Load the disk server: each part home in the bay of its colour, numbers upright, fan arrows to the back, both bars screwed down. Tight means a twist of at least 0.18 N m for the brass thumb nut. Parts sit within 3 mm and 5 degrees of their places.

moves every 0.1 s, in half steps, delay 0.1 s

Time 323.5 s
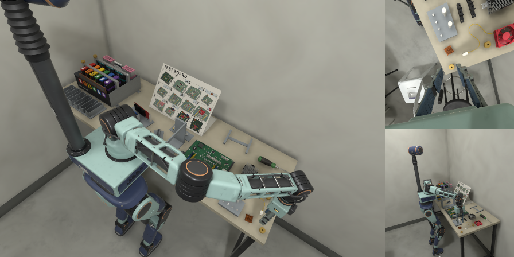C548 R598722333499600501563500577042e512636324

R518572486497486498500
R507548498
R502530501498498499500
R502514501
hold
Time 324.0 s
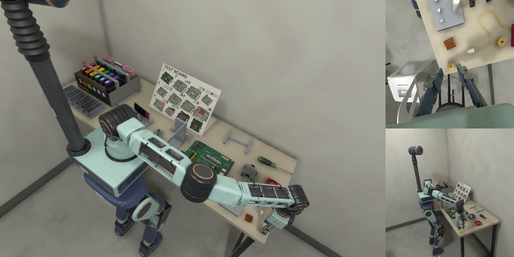C548 R601736330499600500556500583042e516646329

hold
hold
hold
R503512500
R504526501
R505536504
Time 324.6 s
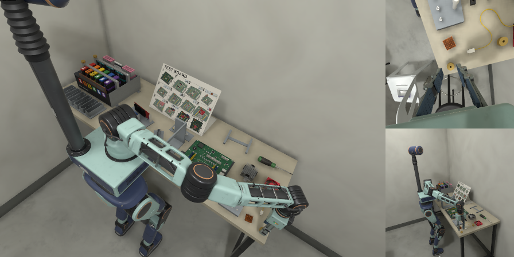C548 R602738330500600500557500583042e517647329

R503538502e501526506
R502532501e500524503
R500522500e499518502
R501508498e499506502
hold
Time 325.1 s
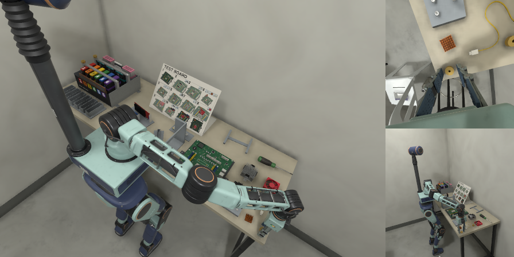C548 R602746330500600500556500583042e518653331

R500502500
R500500500500500500474
hold
hold
hold
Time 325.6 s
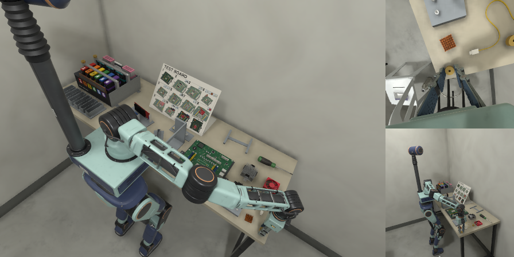C548 R603746330500600500556500583025e518653331

hold
hold
hold
hold
R499484502
R500464500
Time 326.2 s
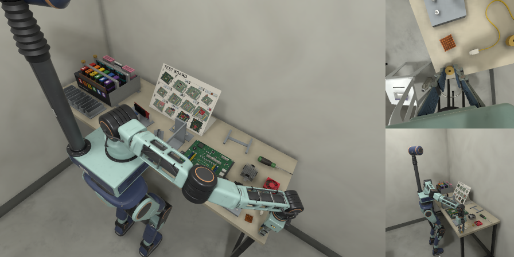C548 R603746330500600500556500583025e518653331

R501436498
R502410501
R499388502500498500500e490444490
R495378506500494500500
R484386518502490501500
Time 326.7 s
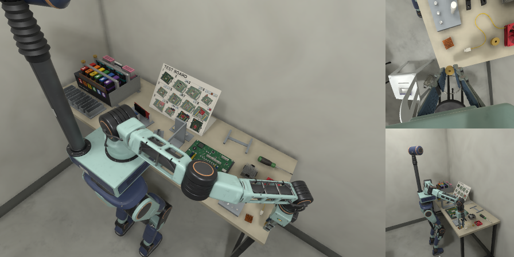C548 R602727330500600500556500583025e516642328

R469400539502484501500
R451418563502480501500e458438475
R432440581502478501500e454446471
R424466590502478501500e456456476
R421482598502476501500e464464482
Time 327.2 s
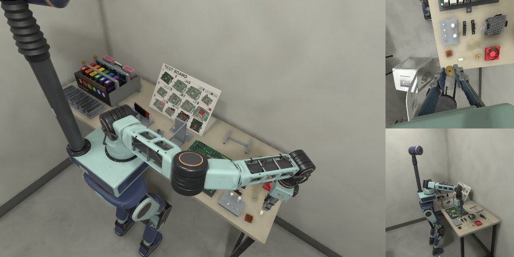C548 R592702343501600499542500591025e506624323

R420492600503474502500e471472488
R418498598503474502500e478478493
R418500598503472502500e486480499
R417500600500472503500e493482502
R420500600502472501500e501486508
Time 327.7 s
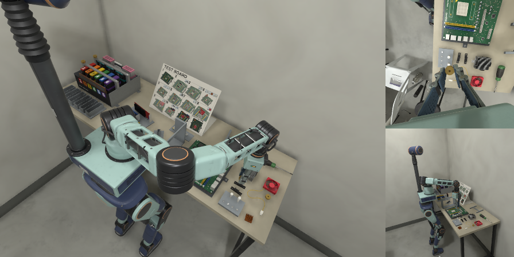C548 R569699370501600500519500598025e498615320

R420502600502470501500e507488513
R420500600502468501500e515490520
R421500601503468502500e523490526
R420500600503468502500e530490533
R418500601502468501500e536492541
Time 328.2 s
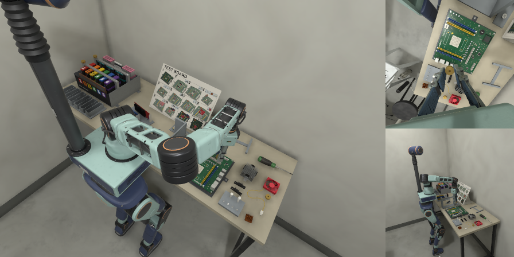C548 R547699396501600499491501600025e501610324

R417500600502466501500e542492550
R418500601502466501500e548494558
R417500600502466501500e551494568
R419500597502468501500e550494579
R419500597502468501500e549496589
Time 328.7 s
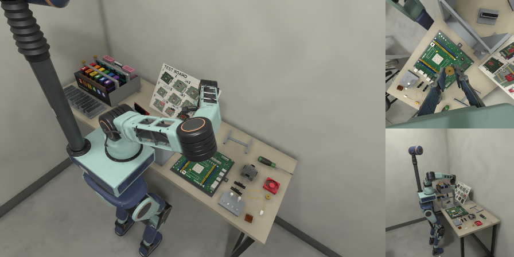C548 R524699423501600499460501591025e512607340

R420500600500466503500
R417500600502466504500
R418500598503466502500e534502616
R418500598503466500500e526504622
R419500597502466501500e515506626
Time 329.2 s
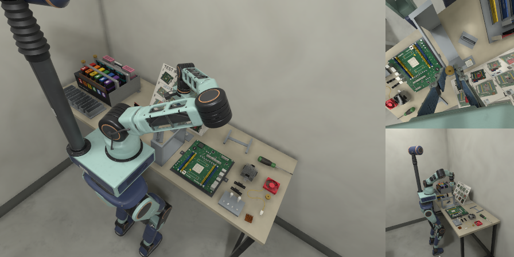C548 R501699450500600499433500574025e524605370

R419500597502468501500e506508629
R420500595502468501500e495512626
R418500598502468501500e485514626
R418500598502468501500e477518624
R419498597503468500500e469520618
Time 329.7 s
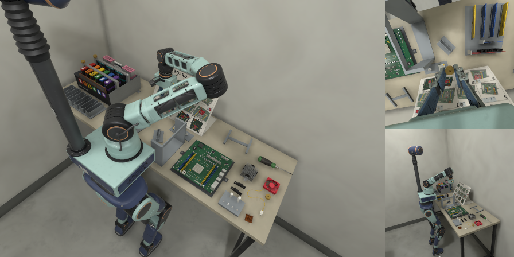C548 R478699477500600499413500549025e524608406

R419500597503470500500e460524613
R420500595502472501500
R418500598502470501500
R416500597503472500500e434526598
R419500597503474500500e429530591
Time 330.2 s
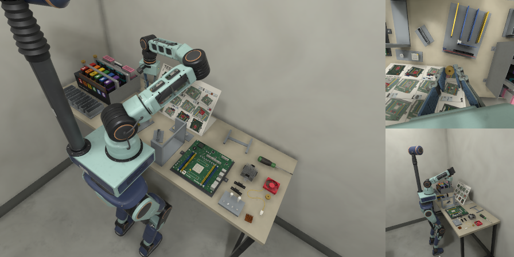C548 R456699504500600498402500522025e511614438

R420500595503474500500e422530584
R421500598504474501500e413530579
R420500600504476501500e401530575
R421500598503478500500e391534567
R423500595503480500500e385536560
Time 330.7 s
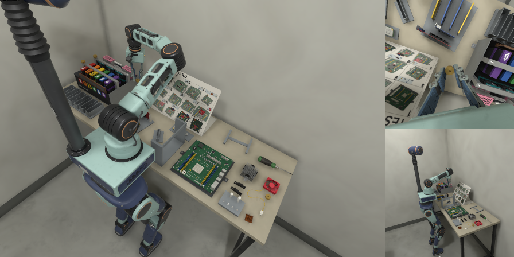C548 R433699530500600499400500498025e487623462

R429500587503482500500e382536547
R443500572504486501500
R456500557503490500500
R476504534503494500500
R492510517
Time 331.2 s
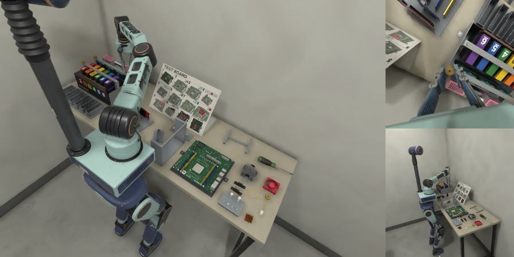C548 R415699551500600498402499482025e455632474

hold
hold
hold
hold
hold
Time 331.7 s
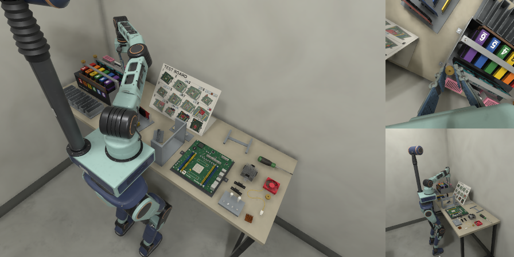C548 R414701553500600500402500481025e452633474

R500500500
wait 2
R501504498
R501508498
R501510498
R500510500
R500510500
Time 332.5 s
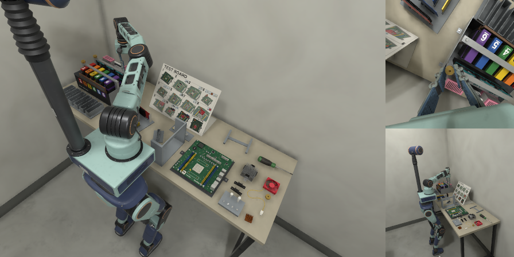C548 R414703553500600500402500481025e453634474

R500510500
R500510500
R500508500
R500506500501500498500
hold
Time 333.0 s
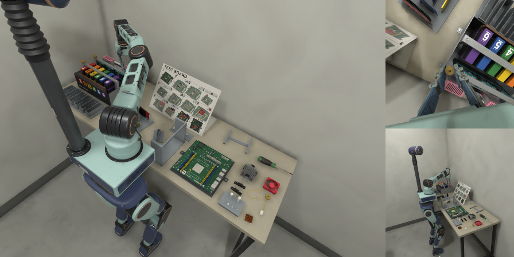C548 R414705553500600500402500481025e453635475

hold
R502502501500528500500
R502502501500560500500
R502502501500586500500e503500500
R500502500500602500500
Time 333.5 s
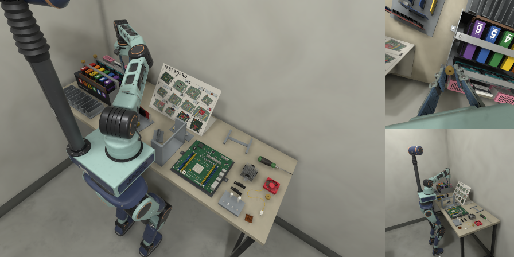C548 R414705553500600500401500512025e453634475

R502502501500610500500
R502502501500610500500
R502502501500612500500e500498500
R502502501500614500500
R502502501500614500500
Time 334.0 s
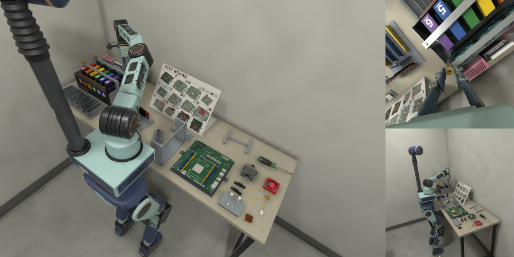C548 R414705553500600500460499592025e453633474

R502502501500612500500
R502502501500612500500e499502502
R502502501500612500500
R502502501500612500500
R502502501500614500500
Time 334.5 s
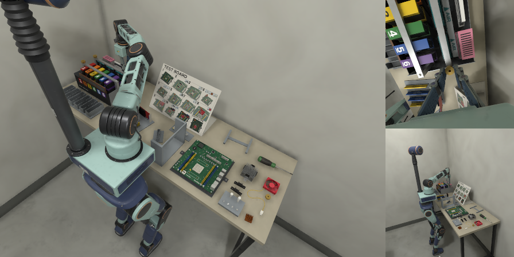C548 R414705553500600501561500579025e453632474

R502502501500614500500
R502502501500612500500e497498500
R502502501500612500500
R502502501499612502500
R502502501500614500500
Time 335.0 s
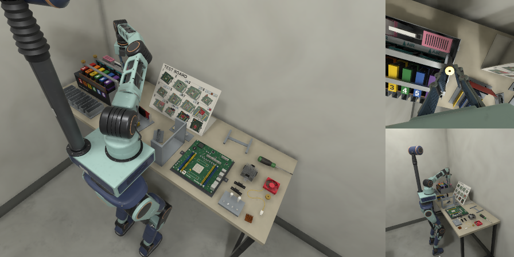C548 R414705553500600500599500484025e451630474

R500502500500612500500
R500502500500610500500e502498497
R500502500500614500500
R502502501500614500500
R502502501500612500500
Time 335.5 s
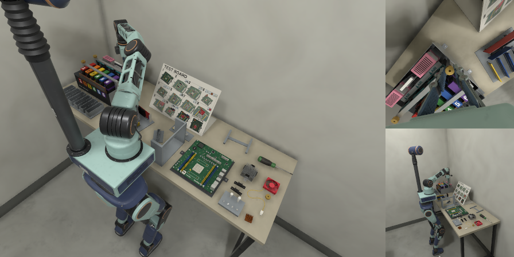C548 R414705553500600500534500406025e450628474

R502502501500612500500
R500502500500608500500e498494499
R500502500500592500500
R502502501500570500500
R502502501500542500500
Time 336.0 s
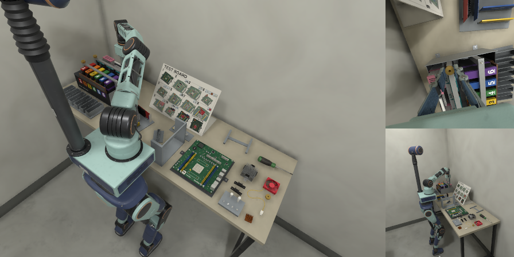C548 R414705553500600500443500418025e449626473

hold
hold
hold
R502502501500498500510
hold
hold
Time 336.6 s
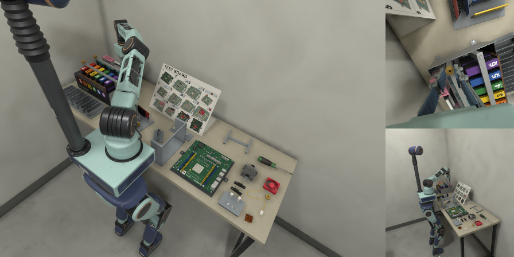C548 R414705553500600500433500426026e448625473

hold
R497498500500484500500
R497500500500458500500
R498500499500428500500
R500500500500404500500e509510502
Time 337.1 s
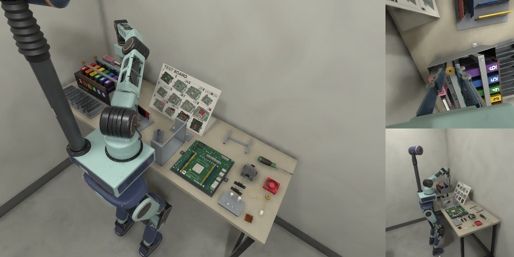C548 R414706553500600500445500417035e448625473

R500500500500392500500
R500502500500386500500
R500500500500388500500
R501500498500388500500e509510502
R500500500500388500500
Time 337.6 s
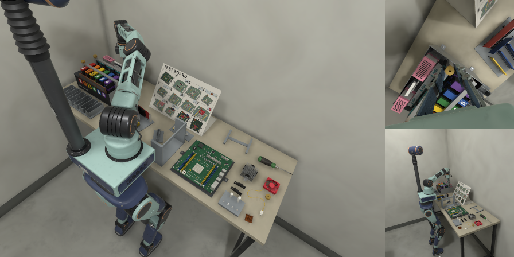C548 R414706553500600500541500409035e449627473

R502500501500388500500
R498500499500388500500
R500500500500388500500e507512501
R500500500500386500500
R500502500500386500500
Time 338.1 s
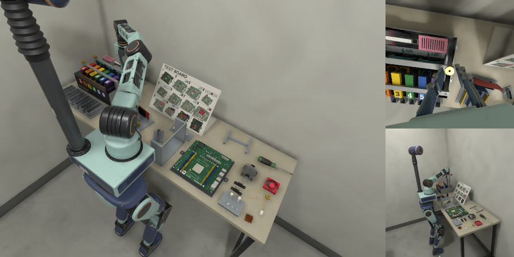C548 R414705553500600500600500492035e451630474

R500500500500388500500
R500500500500388500500e504510501
R500500500500386500500
R502502501500388500500
R500500500500388500500
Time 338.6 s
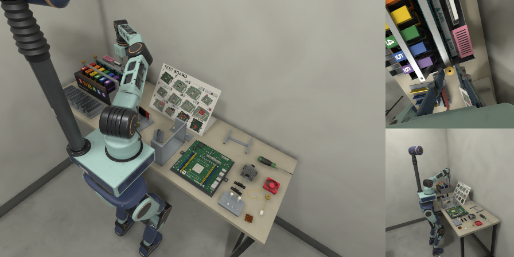C548 R414706553500600500555500584035e452632474

R500500500500386500500e506508499
R500500500502386501500
R500500500500388500500
R500500500501388498500
R498500499500388500500e506512499
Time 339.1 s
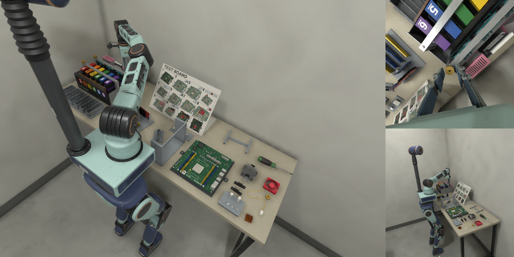C548 R414705553500600500452500588035e453633474

R500500500500396500500
R502502501500418500500
R500500500500444500486
R500500500500474500500
hold
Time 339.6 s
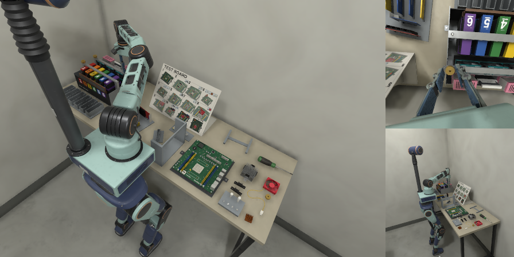C548 R414705553500600500403500523032e453635475

hold
hold
R500500500500500500494
R500500500500516500500
R500500500500544500500
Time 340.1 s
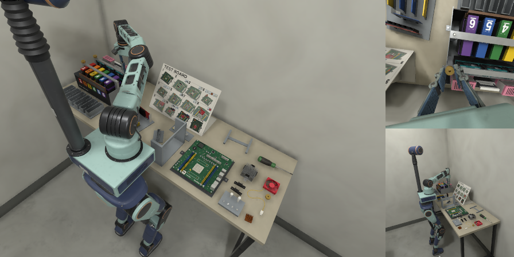C548 R414705553500600500402500520025e453635475

R500500500500572500500
R500500500500596500500e500498500
R500500500500608500500
R500500500500610500500
R500500500500614500500e500498500
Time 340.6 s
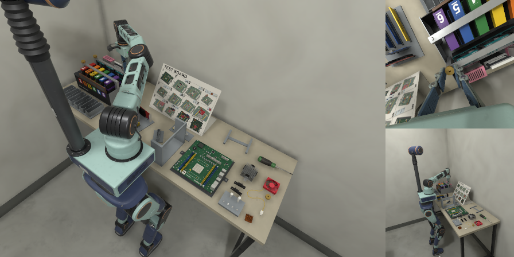C548 R414706553500600500440500580025e453634474

R500500500500614500500
R500500500500614500500
R500500500500612500500
R502500501500612500500
R502500501500614500500e497498500
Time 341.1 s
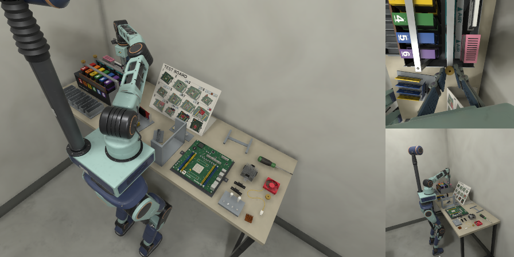C548 R414706553500600500541500591025e452632474

R502500501500612500500
R502500501500612500500
R502500501500612500500
R502500501500616500500e497496500
R502500501500614500500
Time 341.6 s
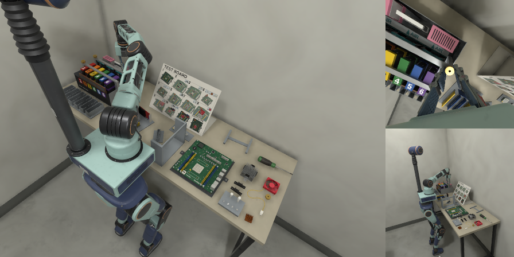C548 R414706553500600500600500508025e451630474

R502500501500612500500
R502500501500614500500
R502500501500614500500e496494499
R502500501500614500500
R502500501500612500500
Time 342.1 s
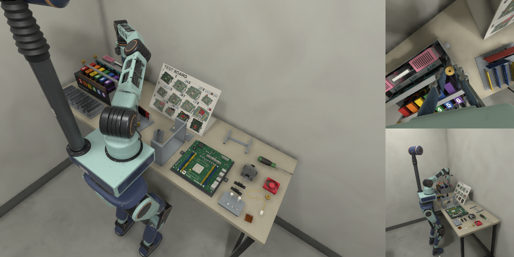C548 R414706553500600500554500416025e450628474

R502500501500614500500e498494499
R502500501501614498500
R502500501500604500500
R502500501500582500500
R502500501500556500500
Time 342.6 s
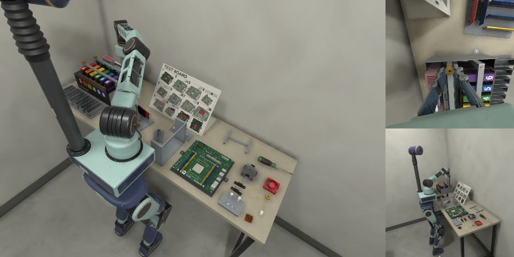C548 R414706553499600500454500411025e449626473

R502500501500526500500
hold
hold
R502500501500500500510
hold
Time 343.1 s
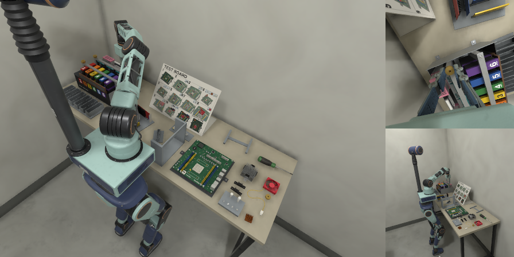C548 R414706553499600500433500426025e448625473

hold
R498500499
R497500498500494500500
R498500499500470500500e503506502
R500500500500442500500
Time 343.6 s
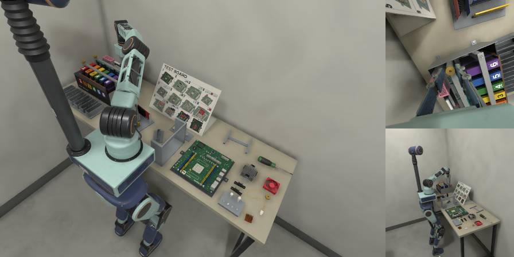C548 R414706553500600500434500425035e448625473

R500500500501416498500
R500500500501398498500e505508504
R500500500498390499500
R502502501498386499500
R500500500500388500500e509510502
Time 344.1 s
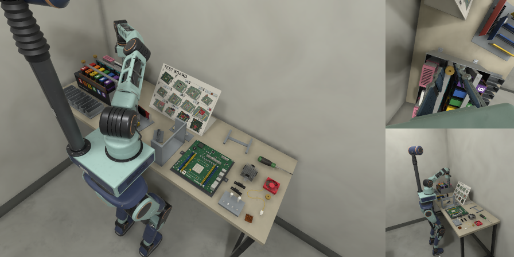C548 R414706553500600500509500400035e449627473

R500498500500386500500
R500500500500386500500
R498502499500386500500
R500502500500386500500e507510501
R500500500500386500500
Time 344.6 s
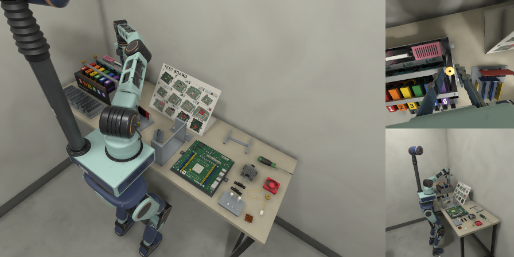C548 R414706553500600500592500460035e451629474

R500500500500386500500
R500498500500386500500e503508502
R500500500500390500500
R500502500500390500500
R501502498500386500500e503508502
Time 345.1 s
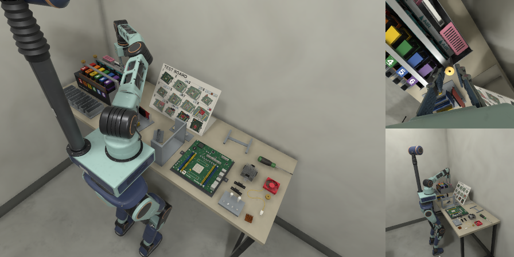C548 R414706553500600500579500562035e452631474

R500500500500386500500
R500500500501388498500
R498500499501388498500e504506501
R500500500500384500500
R502500501500386500500
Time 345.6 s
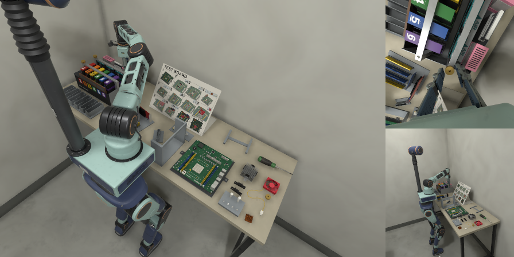C548 R414706553500600501483500599035e453633474

R500500500500388500500e504510501
R498500499500390500500
R500502500500408500500
R500500500500428500486
R500500500500458500500
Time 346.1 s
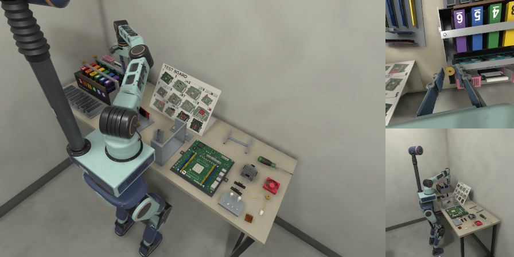C548 R414706553500600500408500538035e454634475

hold
hold
hold
R502500501500500500493
R502500501500504500504
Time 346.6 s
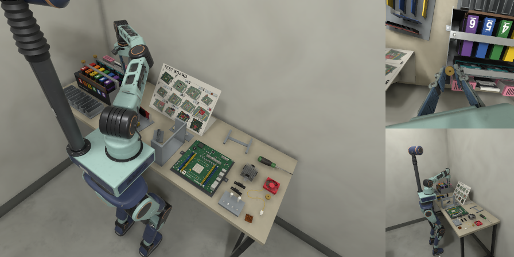C548 R414706553500600500402500521025e453634475

R502500501500528500500
R502500501500558500500
R502500501500586500500e500498500
R502500501500604500500
R502500501500612500500e500496500
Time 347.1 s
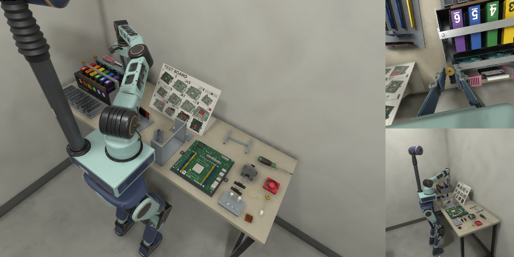C548 R414706553500600500418500557025e453634474

R502500501501614498500
R502500501500614500500
R502500501500614500500e497496500
R502500501500614500500
R502500501498614499500
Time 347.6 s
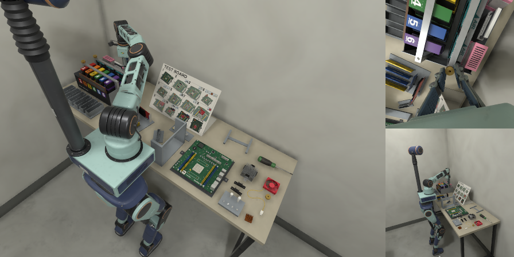C548 R414706553500600501509500600025e453632474

R502500501498612499500e493500499
R502500501500614500500
R503500500500612500500
R502500501500614500500
R502500501500614500500e498498499
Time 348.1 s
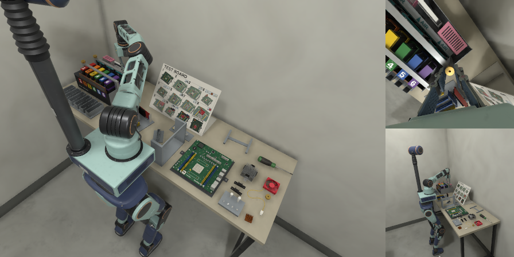C548 R414706553500600500592500539025e452631474

R500500500500614500500
R500500500500612500500
R500500500500612500500
R500500500500614500500
R500500500500612500500e498496499
